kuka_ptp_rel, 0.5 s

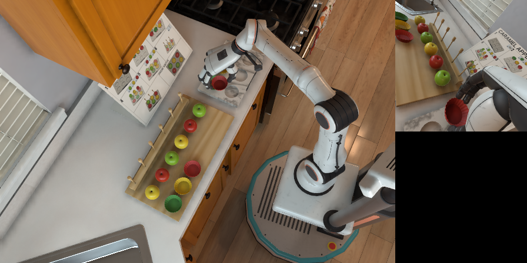R joints 38 6 100 18 79 -107, 546 -201 102, 2 3 -100, 84 54 3, 61, tips 21 25 176, 34 107 178, 9 107 178, -14 61 80, -31 60 72. Torso joints 408. Base. Camera 274 475 1460, 19 -30 -93, -93 -35 -8

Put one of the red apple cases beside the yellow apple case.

PTP_REL {A1 8.69, A2 14.56, A3 -18.99, A4 -5.20, A5 11.76, A6 -9.43}
GRIP(46.4)
